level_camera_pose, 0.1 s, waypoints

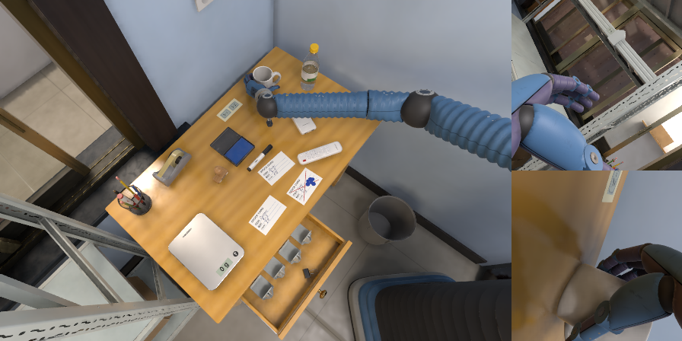R -2 999 801, 39 51 77, -91 6 41, 88, tips 13 -11 142, 22 94 143, 5 90 143, -11 87 138. L -6 652 -242, -43 -17 89, 90 -4 43, 116, tips 15 27 139, 23 -111 142, 6 -111 142, -11 -111 137. Camera 1788, -4 92 38, 100 4 0
R500750450539551577409506541088t500500500i500500500m500500500r500500500 L499663190457483589590496543116t500500500i500500500m500500500r500500500

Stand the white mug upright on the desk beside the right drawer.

R500750450539551577409506541114t501487497i501511499m501516499r500516499 L499663189457483589590496543116
